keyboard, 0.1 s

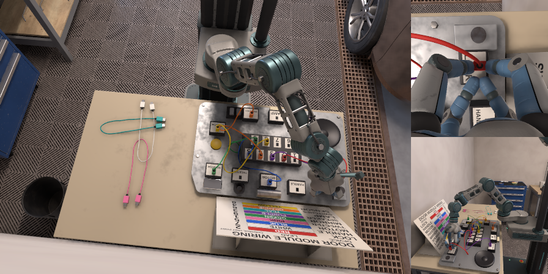R 438 999 219, 37 93 -6, -74 25 -63, 14, tips 0 -22 157, 23 0 157, 0 11 151, -10 0 151. Base. Camera 1074, 1 93 38, 100 -1 0

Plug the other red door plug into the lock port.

> a1 r1 i1 j4 x14
